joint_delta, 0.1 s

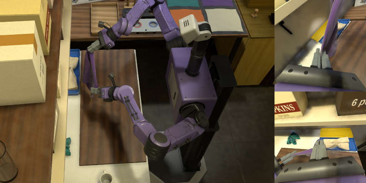R joints 145 59 65 122 -80 -73 -103, 537 -181 305, 81 14 -57, 19 -98 3, 2. L joints 121 38 67 123 31 48 31, 532 -14 180, 73 -51 -46, -69 -49 -54, 7. Torso joints 742. Base. Camera 494 979 1540, -11 -58 -81, -99 10 6

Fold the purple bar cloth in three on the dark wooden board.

R466564507497546562323501 L587494467482668485339498 B500500500
